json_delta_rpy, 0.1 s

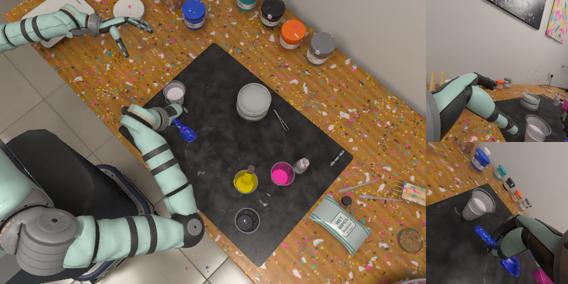R 480 -129 841, 0 -7 -100, 100 -1 0, 11, tips 13 27 104, 18 51 105, 3 51 105. L 549 100 936, 10 -89 -45, -96 3 -28, 81, tips 13 10 103, 18 -89 104, 3 -89 105. Camera 305 -476 1808, 21 22 -95, 72 -70 -1

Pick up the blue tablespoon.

{"right": {"position": {"x": 14.0, "y": -4.5, "z": 8.7}, "rotation": {"roll": 1.0, "pitch": 0.0, "yaw": -0.5}, "grip": 0.00}}
